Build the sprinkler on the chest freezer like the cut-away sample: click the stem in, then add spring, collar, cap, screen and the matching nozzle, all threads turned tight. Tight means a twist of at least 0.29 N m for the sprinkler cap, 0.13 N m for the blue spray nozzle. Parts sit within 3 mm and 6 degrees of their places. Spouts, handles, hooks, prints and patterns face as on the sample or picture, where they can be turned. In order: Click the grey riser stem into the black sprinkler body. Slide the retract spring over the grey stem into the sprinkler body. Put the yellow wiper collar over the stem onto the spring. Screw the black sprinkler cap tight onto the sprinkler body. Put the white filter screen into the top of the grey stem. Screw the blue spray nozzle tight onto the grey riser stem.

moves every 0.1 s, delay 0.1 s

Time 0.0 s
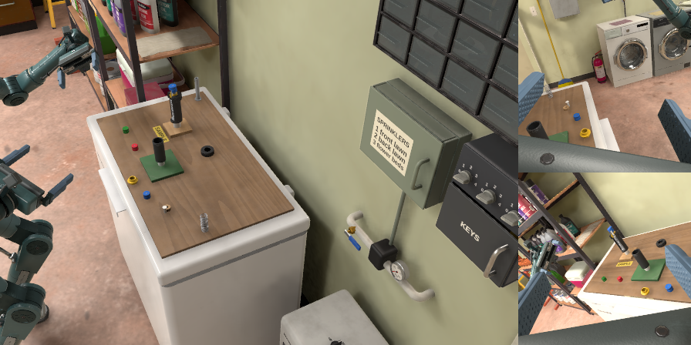C541 R380696482541507591583538459110e310750425 L362715607526507404412542479110e287753645

hold
B501501502
B503505508
B506510516
B509516524
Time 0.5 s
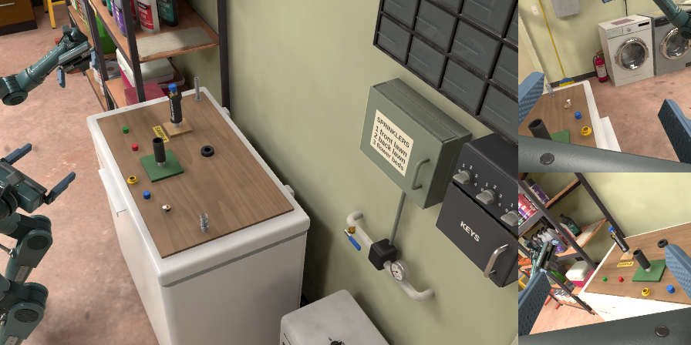C541 R382696485540507591584538461110e311750426 L362715609527507404412542478110e286753646

B511520532
B514525539
B516528545
B518532550
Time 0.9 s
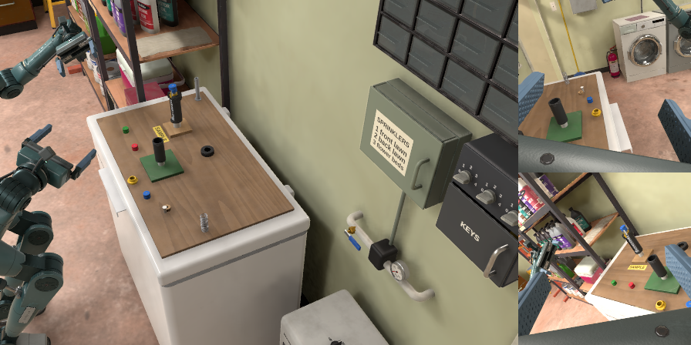C541 R389696507531507595587538469110e324750439 L357715629536507407414542469110e279753656

B519535555
B519537559
B520539561
B521540562
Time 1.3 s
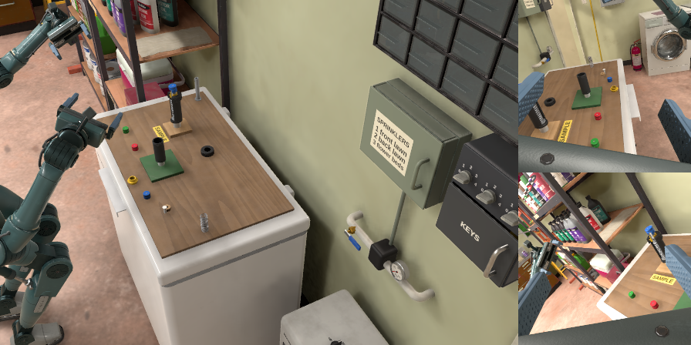C541 R397696544514507599591538484110e342750466 L345716659551507414421542456110e264753673

B521539562
B520538561
B520537558
B519535555
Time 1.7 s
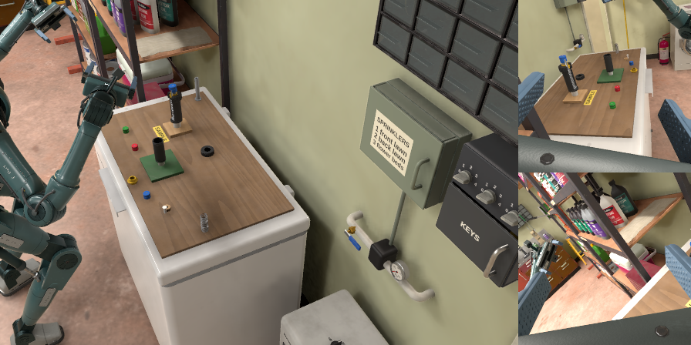C541 R397696586496507600593538501110e359750499 L326715690566507425430542442110e244753689

B518533551
B516529546
B514525540
B511520533
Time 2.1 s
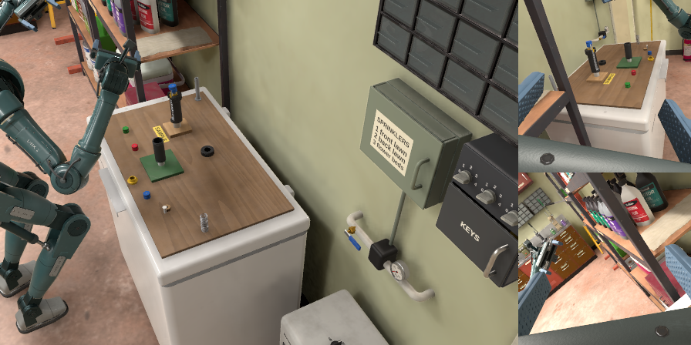C541 R393696620482507598591538514110e367750529 L306716712576506435439542432110e225753699

B509516526
B506511518
B504506509
hold
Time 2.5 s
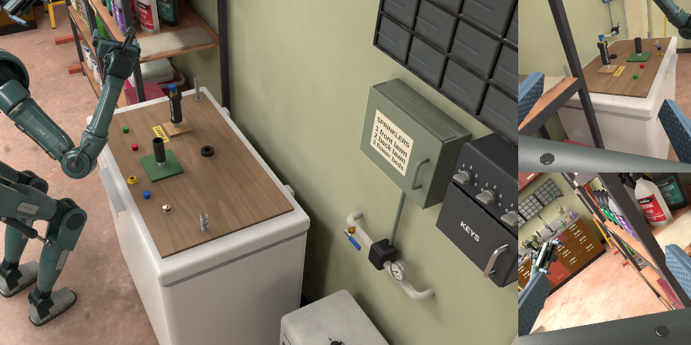C541 R389696635475507597590538520110e370750545 L296716721580506441444542428110e214753703

hold
hold
hold
hold
R509499507497502500460
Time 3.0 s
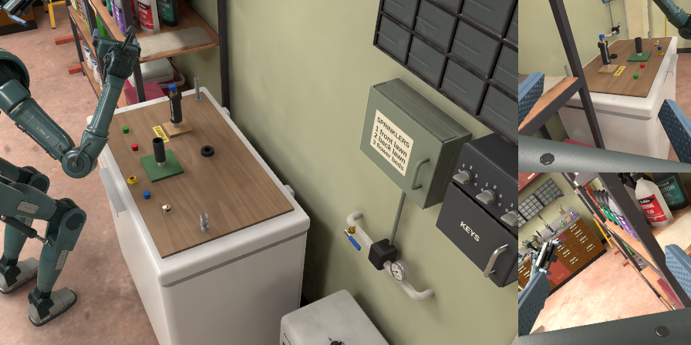C541 R389696635475507597590538520110e370750546 L296715721580507441444542428110e214753704

R518500516492506500460
R528511525485511499460
R535524529479515499460
R539534530476518499460
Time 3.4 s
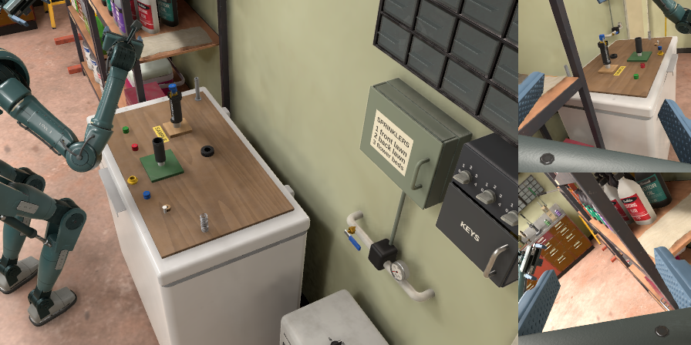C541 R395698641483518597592539509087e376742545 L296715721580507441444542428110e214753704

R539539528476519499460e522462508
R537541526476518499464e519478523
R536541525477517499500
R535541525478517499500
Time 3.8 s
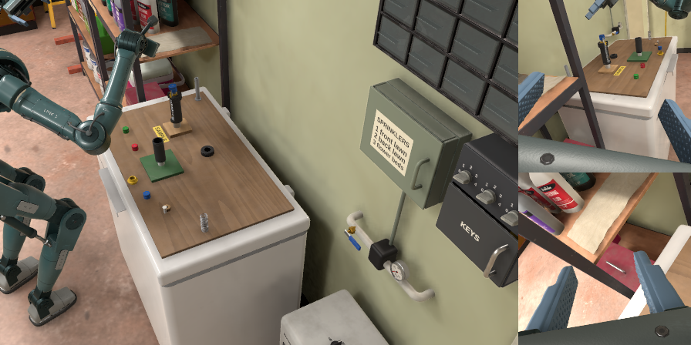C541 R411713653507550586589535473051e385727548 L296715721580507441444542428110e214753704

R534542524478517499500
R532542524479516499500
R531542523480515499500
R531542523480514499500
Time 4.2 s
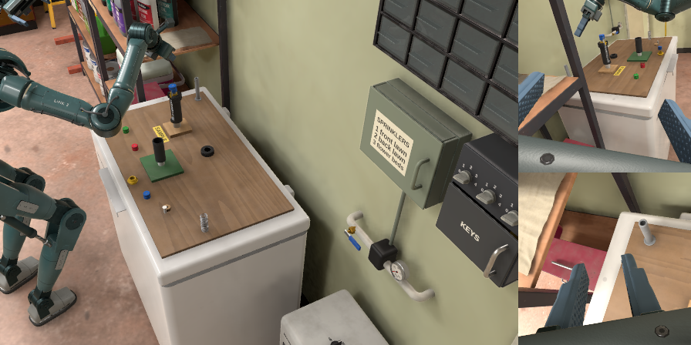C541 R426730663524574563580522444033e390726567 L296715721580507441444542428110e214753704

R530541522482513499500
R526537520485511498500
R521532516489508498500
R514525512494505499500
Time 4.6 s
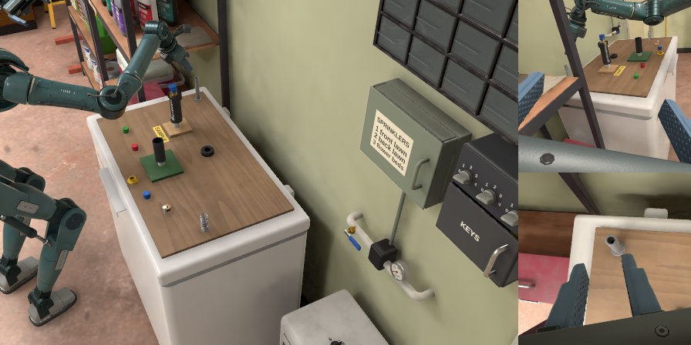C541 R438747672534587537568504427033e390725588 L296716721580507441444542428110e214753704

R509520509
R504512505
hold
hold
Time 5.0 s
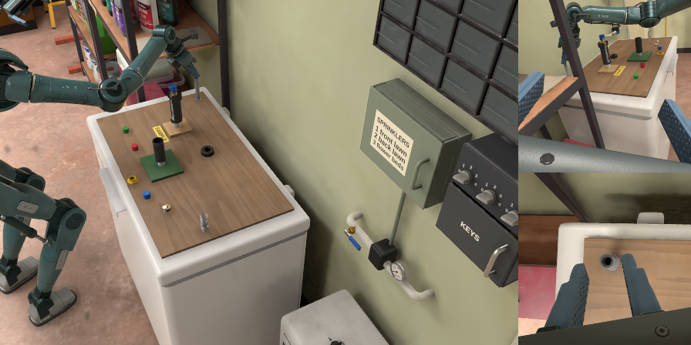C541 R443756675536588530564500423033e388725595 L296715721580507441444542428110e214753704

hold
R502506500500500501494
R504512501
R505513502
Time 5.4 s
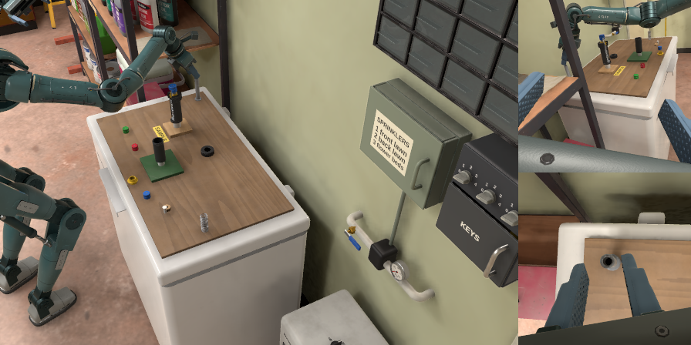C541 R443757675536588530564500423029e388725595 L296715721580507441444542428110e214753704

R504511502
R504508502
R503507503
R502504502
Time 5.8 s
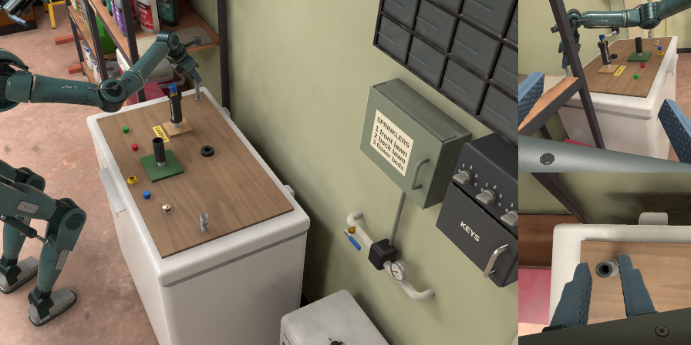C541 R445762676535588530564501423027e387726596 L296715721580507441444542428110e214753704

hold
hold
R500500500500500500473
hold
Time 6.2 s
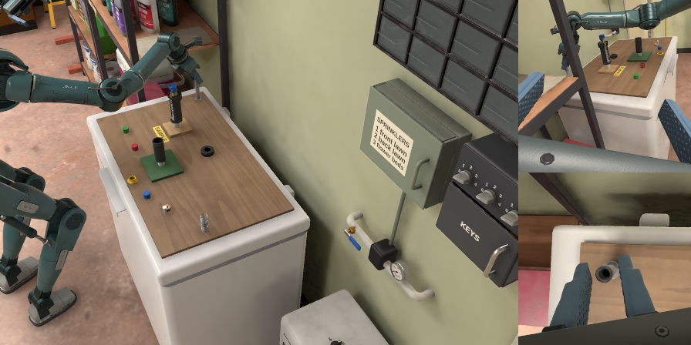C541 R446763677535588530564501423027e387726597 L296715721580507441444542428110e214753704

hold
hold
hold
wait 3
R495489500
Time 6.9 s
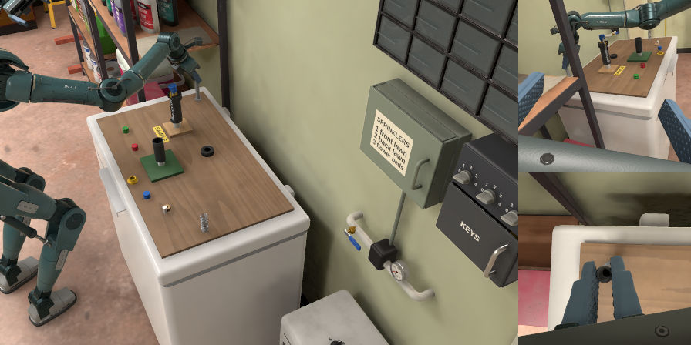C541 R446763677535588530564501423014e387726597 L296715721580507441444542428110e214753704

R489477499
R481465493500502500500
R474462485500505500500
R471463473500508500500
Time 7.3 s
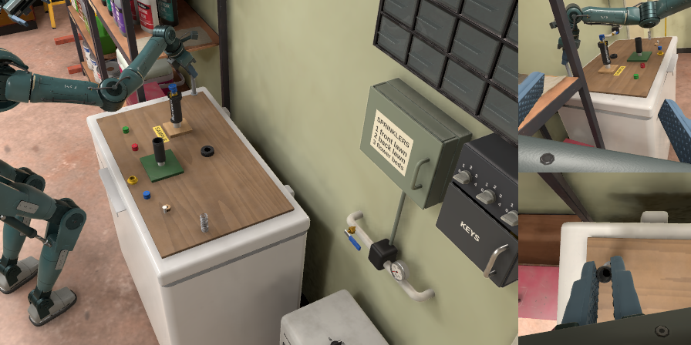C541 R441754676536588530564500423014e388724595 L296715721580507441444542428110e214753704

R472469464499510501500e505502472
R474475456499511501500
R476480452500512501500
R479484448500512500500e504494458
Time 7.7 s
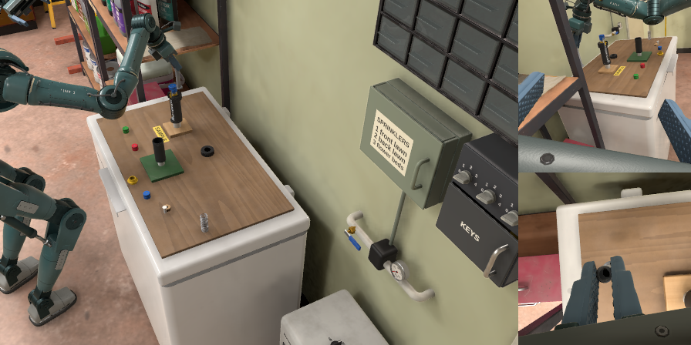C541 R429741662540588525553500415014e391724583 L296716721580507441444542428110e214754704

R481487447499512500500e503488454
R483490445499512501500e501482451
R484492444500512501500e497479448
R486494443500512501500e493479448
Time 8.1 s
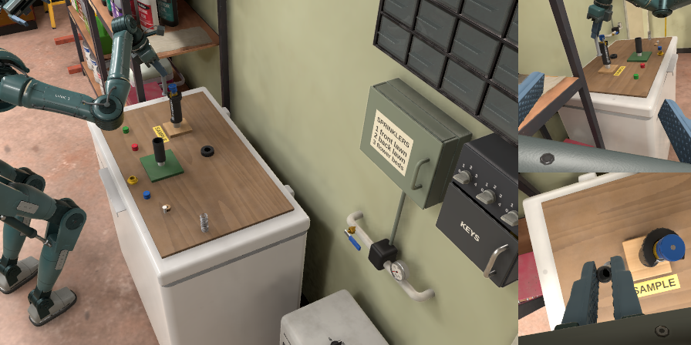C541 R421734640544588518538500407014e392720564 L296715721580507441444542428110e214753704

R487494443499511501500
R490496442499511501500
R492497442500511500500
R494497442500511500500
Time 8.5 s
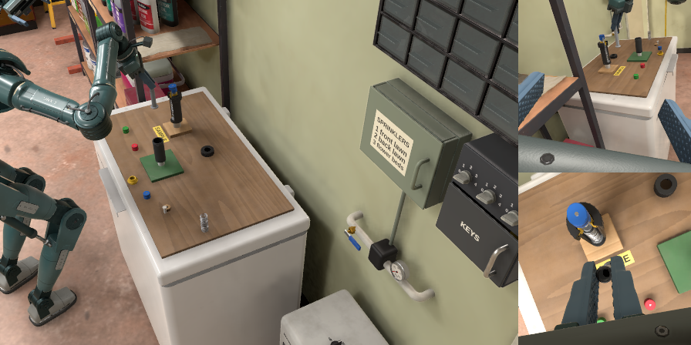C541 R415732613546588509520500402014e384706535 L296715721580507441444542428110e214754704

R496498442500510500500
R499499443500510501500
R502499446500509501500
R505498457500507500500
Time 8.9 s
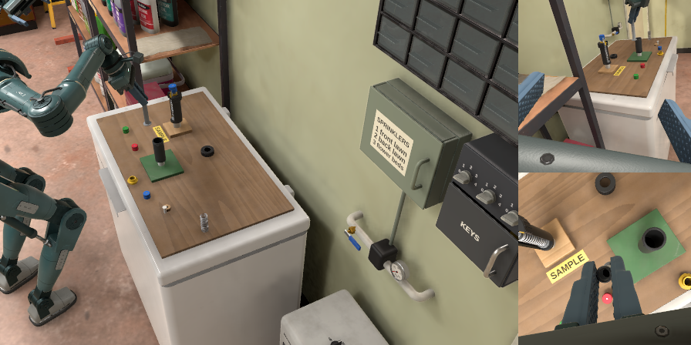C541 R413731592547588504508500400013e369688518 L296715721580507441444542428110e214754704

R505499469500504500500
R504500484499502500500
hold
hold
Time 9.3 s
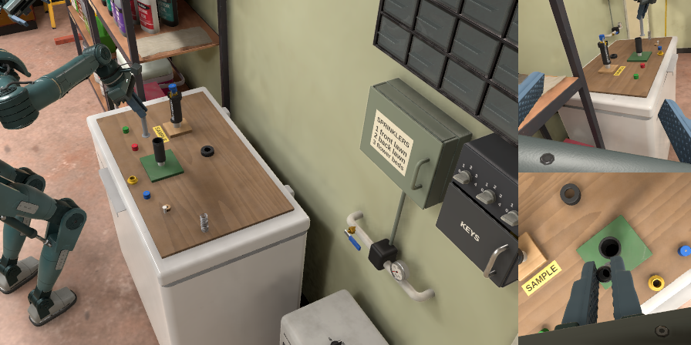C541 R415730579548588500501500400013e356679511 L296715721580507441444542428110e214754704

R500500500
hold
R504500500
R511501500500500499500
R516502500
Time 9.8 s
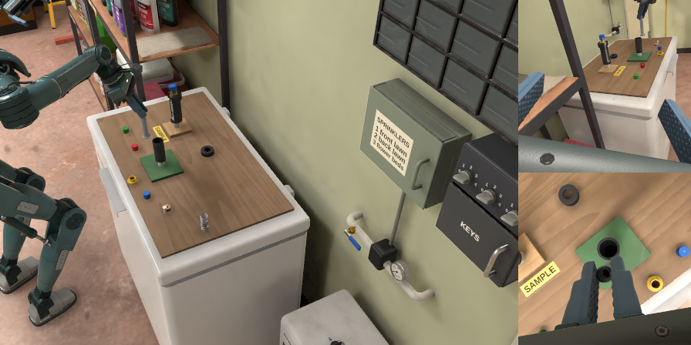C541 R416730579548588500501499400013e357679511 L296715721580507441444542428110e214754704

R518502499500500499500
R515504499
R509508500
R504511500500500499500
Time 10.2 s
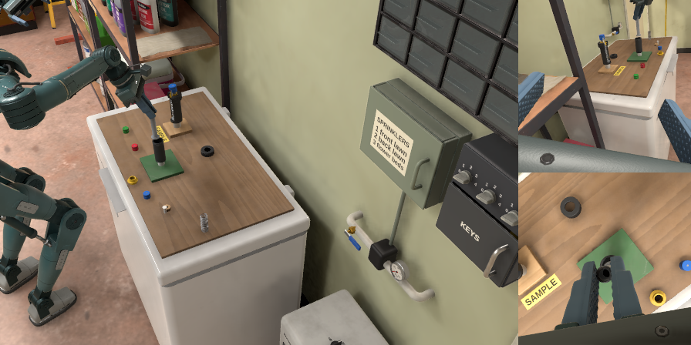C541 R422732578548587500500499400013e360680513 L296715721580507441444542428110e214754704

R502513500
R500518500
R500526500
R500529500
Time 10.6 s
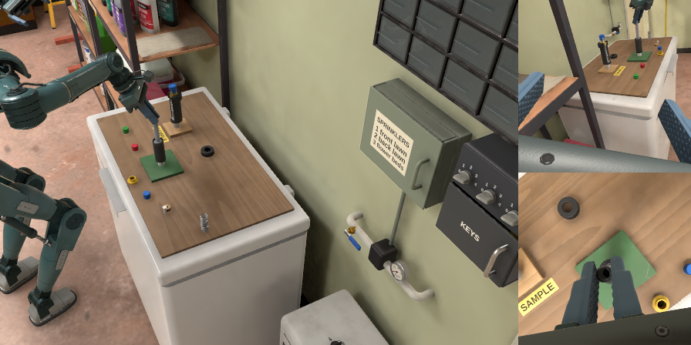C541 R424737578549587500500499400013e360681513 L296715721580507441444542428110e214754704

R499528500
R500524500
R500518500
R500512500
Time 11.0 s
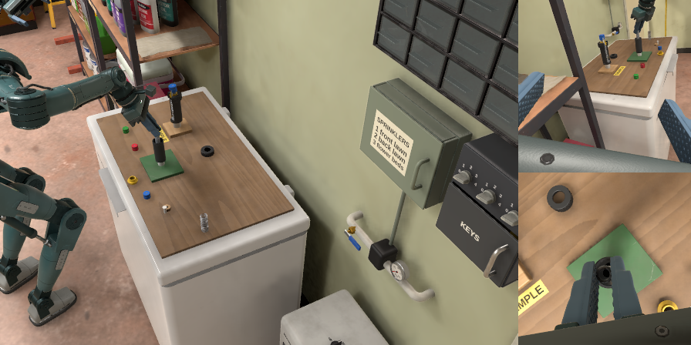C541 R424749578549587500500499400013e363682515 L296715721580507441444542428110e214754704

R500509500
R500506500
hold
R501506500500500501500
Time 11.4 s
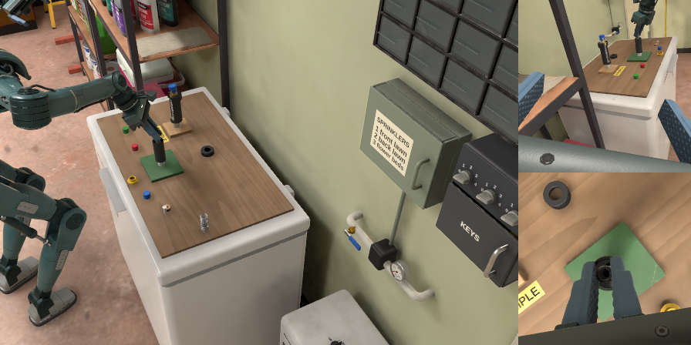C541 R424752578550587500500499400013e363682515 L296715721580506441444542428110e214754704

hold
hold
R501508499
R501511499500500502500
R502514499
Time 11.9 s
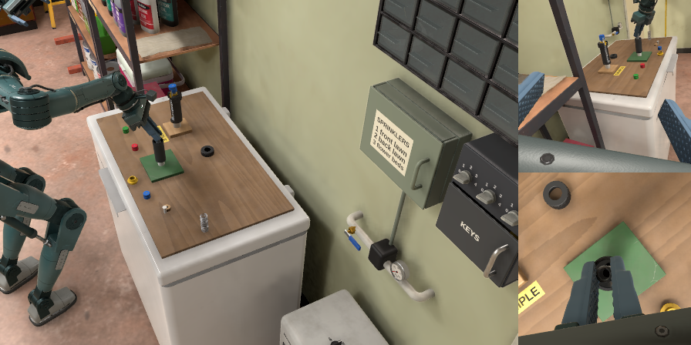C541 R424752578550587500500499400013e364682515 L296715721580506441444542428110e214754704

R502517500500500503500
R502521500
R503524499500500503500
R503524499
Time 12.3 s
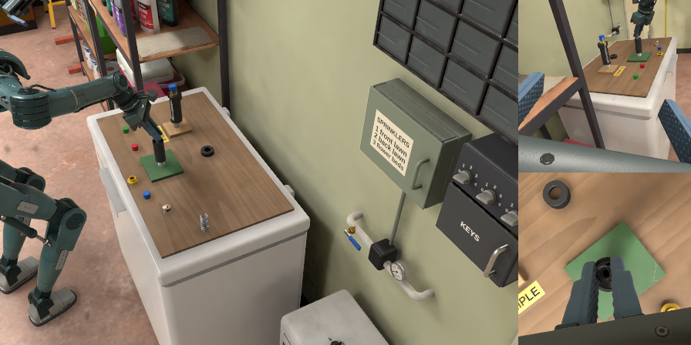C541 R424752578549587500500500400013e364683515 L296715721580506441444542428110e214754704

hold
R503525499500500504500
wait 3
R502520500500500503500
R502514500
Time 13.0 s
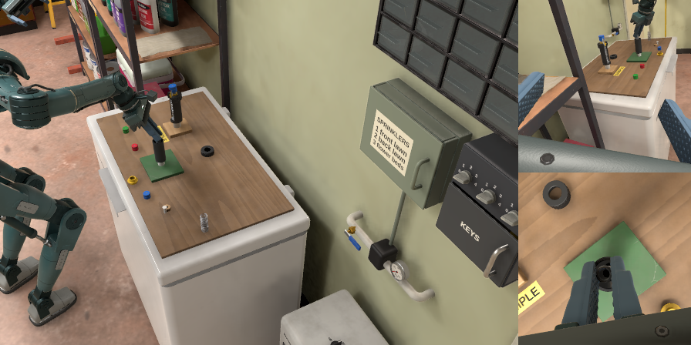C541 R424752578549587500500500400013e364683515 L295716721580506441444542428110e214754704

R501507500500500502500
R500500499500500501500
R500498500500500500500
R500497500
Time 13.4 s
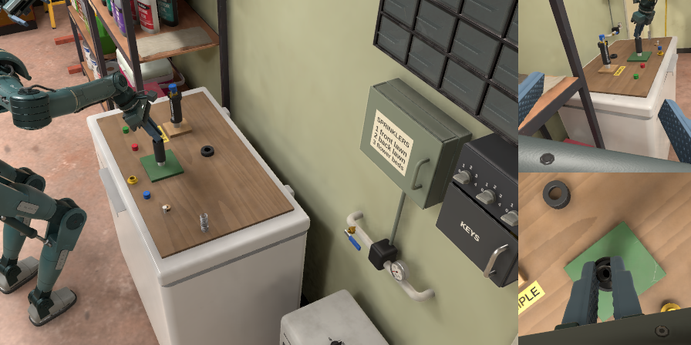C541 R424752578549587500500500400013e363682515 L296716721580507441444542428110e214754704

hold
hold
R500499500
R500500500500500500518
hold
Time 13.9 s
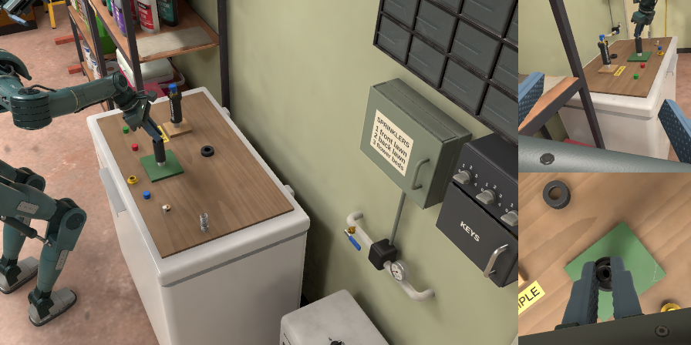C541 R424752578549587500500500400013e363682515 L296715721580507441444542428110e214754704

hold
hold
hold
R499501500
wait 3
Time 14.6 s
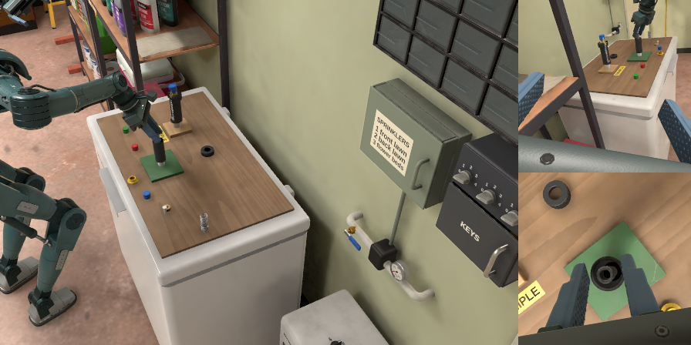C541 R424752578549587500500500400031e363682515 L296715721580507441444542428110e214754704

R511496498
R523492494500501500507
R535491484500503500500
R541493474500506499500e504506501
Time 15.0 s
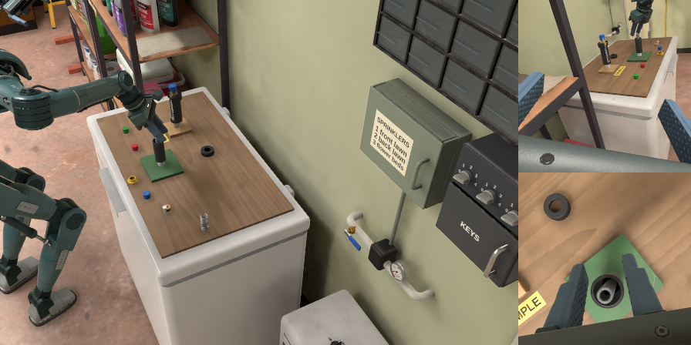C541 R430750576549587499499500400038e364683515 L296715721580507441444542428110e214754704

R541498464499507498500e501504499
R537503457499508498500e499500499
R532506452499508498500e497498498
R528507450500508498500
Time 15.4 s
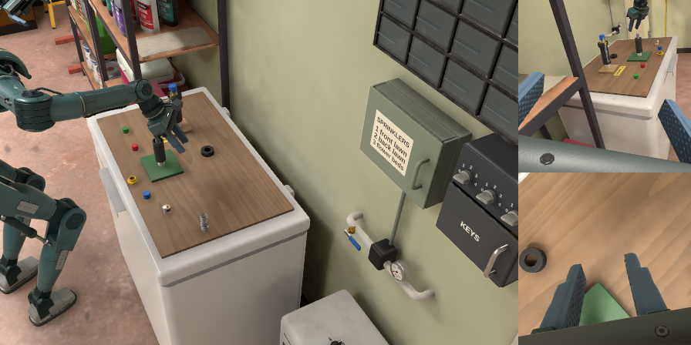C541 R447750560550586493489499401038e365684516 L296716721580507441444542428110e214754704

R523508448500508498500
R519509447500508498500
R515510446499508498500
R511510445499508498500
